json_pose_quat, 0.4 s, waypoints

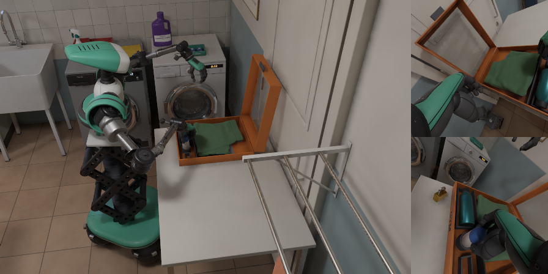R 412 -50 102, 2 3 -100, 46 89 3, 33, tips 16 21 124, 21 70 125, 4 68 125, -13 63 122, -28 66 109. L 515 261 303, 0 -1 -100, -84 54 -1, 31, tips 15 -24 124, 21 -70 125, 4 -70 125, -12 -70 121, -28 -72 109. Base. Camera 370 -1726 1418, 7 78 -62, 99 -10 -1
{"right": {"position": [0.412, -0.050, 0.102], "rotation": [0.009, 0.239, 0.971, 0.015], "gripper": 0.033, "thumb": [0.016, 0.021, 0.124], "index": [0.021, 0.070, 0.125], "middle": [0.004, 0.068, 0.125], "ring": [-0.013, 0.063, 0.122], "little": [-0.028, 0.066, 0.109]}, "left": {"position": [0.515, 0.261, 0.303], "rotation": [0.001, -0.478, 0.878, -0.003], "gripper": 0.031, "thumb": [0.015, -0.024, 0.124], "index": [0.021, -0.070, 0.125], "middle": [0.004, -0.070, 0.125], "ring": [-0.012, -0.070, 0.121], "little": [-0.028, -0.072, 0.109]}, "base": [0.000, 0.000, 0.000]}

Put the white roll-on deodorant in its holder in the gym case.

{"right": {"position": [0.412, -0.050, 0.093], "rotation": [0.007, 0.239, 0.971, 0.014], "gripper": 0.018, "thumb": [0.017, 0.035, 0.121], "index": [0.021, 0.062, 0.123], "middle": [0.005, 0.064, 0.124], "little": [-0.027, 0.066, 0.109]}, "left": {"rotation": [-0.002, -0.478, 0.878, -0.005]}}
